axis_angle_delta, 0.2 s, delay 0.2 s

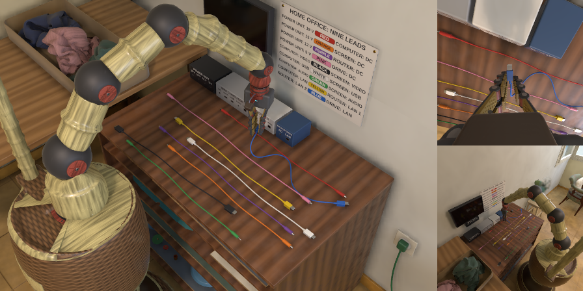R 686 -80 789, -1 0 -100, 38 -93 -1, 14. Base. Camera -301 -990 2063, 46 53 -71, 73 -68 -2

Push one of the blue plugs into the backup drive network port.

position: 0.7 -6.7 -2.0; rotation: -0.02 -0.01 -1.00 21.0; gripper: 0.4
base: 0.0 0.0 0.0
